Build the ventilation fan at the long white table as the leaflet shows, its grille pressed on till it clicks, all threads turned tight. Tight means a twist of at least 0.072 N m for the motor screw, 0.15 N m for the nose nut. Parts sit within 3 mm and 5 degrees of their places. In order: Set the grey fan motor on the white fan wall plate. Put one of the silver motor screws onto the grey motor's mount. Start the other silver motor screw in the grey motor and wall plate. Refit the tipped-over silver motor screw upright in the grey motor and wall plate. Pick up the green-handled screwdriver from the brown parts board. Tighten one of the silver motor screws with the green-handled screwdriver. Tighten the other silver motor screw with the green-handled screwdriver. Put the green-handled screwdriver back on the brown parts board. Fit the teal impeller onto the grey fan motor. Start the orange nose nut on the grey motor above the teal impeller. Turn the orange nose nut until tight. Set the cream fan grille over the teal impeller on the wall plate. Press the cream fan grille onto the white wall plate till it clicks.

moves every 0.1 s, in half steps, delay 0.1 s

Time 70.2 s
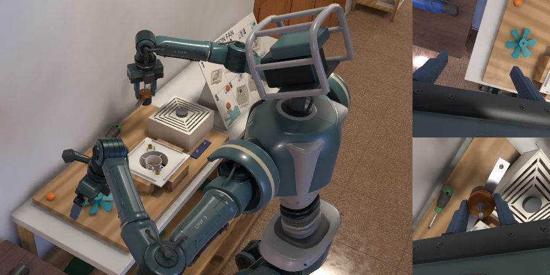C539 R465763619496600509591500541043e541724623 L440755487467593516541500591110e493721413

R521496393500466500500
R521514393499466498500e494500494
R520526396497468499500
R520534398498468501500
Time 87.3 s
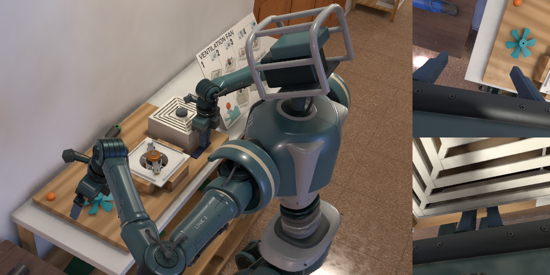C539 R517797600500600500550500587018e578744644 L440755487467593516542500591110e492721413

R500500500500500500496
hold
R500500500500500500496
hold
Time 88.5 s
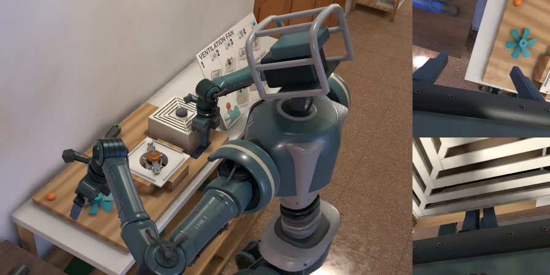C539 R517797600500600500550500587008e578744644 L440755487467593516542500591110e492721413

R493454492500482500500
R486442485500460500500
R480444477500432500500
R476454470500410500500
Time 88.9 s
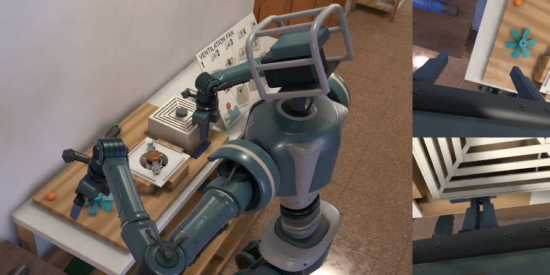C539 R515788599500600500538500593008e576740644 L440755487467593516541500591110e492721413

R474464467499400498500
R473468465497398499500
R473474465498398501500
R472476463498396501500
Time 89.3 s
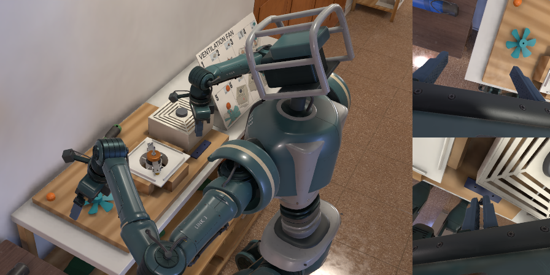C539 R510779591500600499462501593008e564735640 L440755487467593516541500591110e492721413

R471480462500398500500
R471480462500398500500
R471482462500396500500
R470484460500396500500
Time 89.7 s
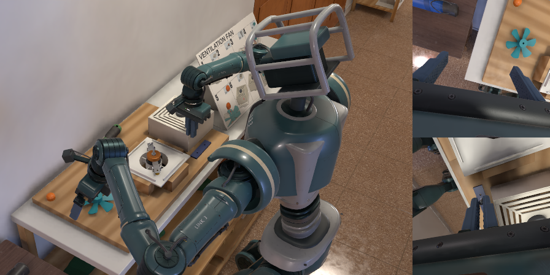C539 R504775584500600500414500551008e557732636 L440755487467593516541500591110e492721413

R469486458500396500500
R467488459498396501500
R468490461497398499500
R469492458500396500500
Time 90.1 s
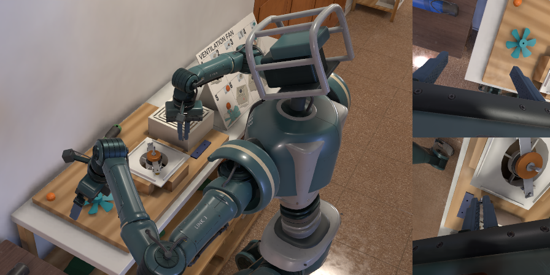C539 R498772576500600500402500478008e548729630 L440755487467593516541500591110e492721413

R469494458500396500500
R467496459500398500500
R467500459500398500500
R469502458500396500500
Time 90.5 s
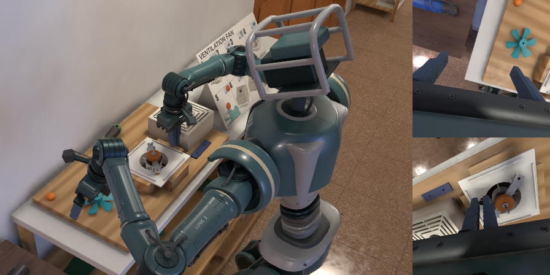C539 R490770566500600500450500413008e539727620 L440755487467593516541500591110e492721413

R469506458500396500500
R467510459500396500500
R467520459500400500500
R470530460500408500500
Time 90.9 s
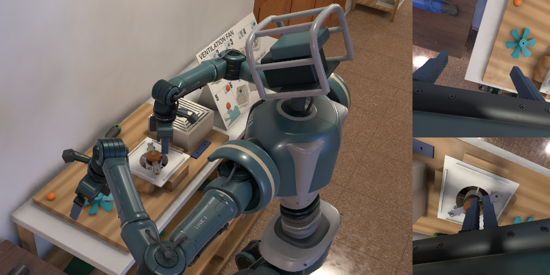C539 R485772558500600501514501401008e534726614 L440755487467593516541500591110e492721413

R477540469500430500500
R487542482500460500500
R496528493500484500500
R499510498
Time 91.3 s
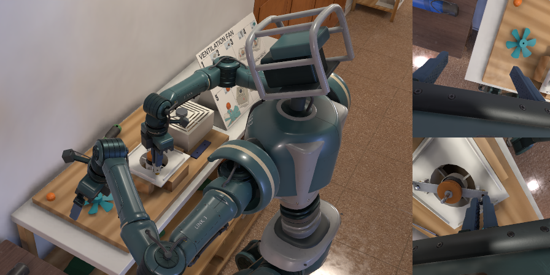C539 R480779552500600501560501420008e530729607 L440755487467593516541500591110e492721413

hold
hold
R500504500
R503508501
R503510501
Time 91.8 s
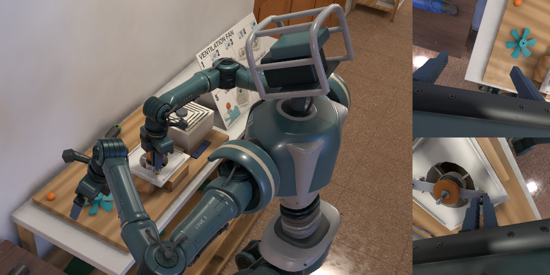C539 R480781551499600501561501421008e530730607 L440755487467593516542500591110e492721413

R502508499
R500506500
R500506500
hold
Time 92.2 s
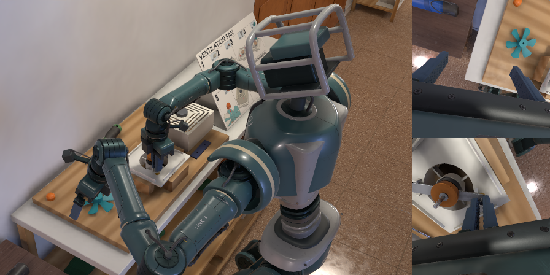C539 R480782551500600501561501421008e530730607 L440755487467593516541500591110e492721413

hold
hold
R500504500
R500506500
R500506500
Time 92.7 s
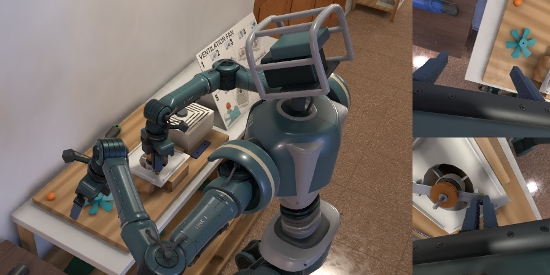C539 R480783551500600501561501421008e531731607 L440755487467593516541500591110e493721413

R499504498500506500500
R499504498500544500500
R499504498500588500500
R499504498501612502500
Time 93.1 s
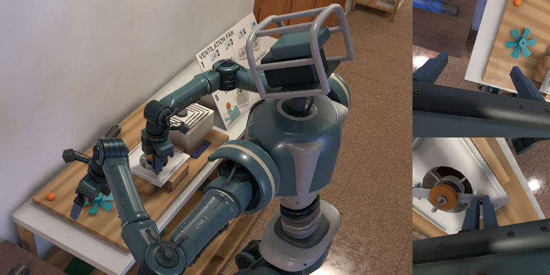C539 R480784551500600501551501414008e530731607 L440755487467593516542500591110e492721413

R499504498501616502500e501514497
R499504498499616503500
R501504497499618503500
R501504497501616502500
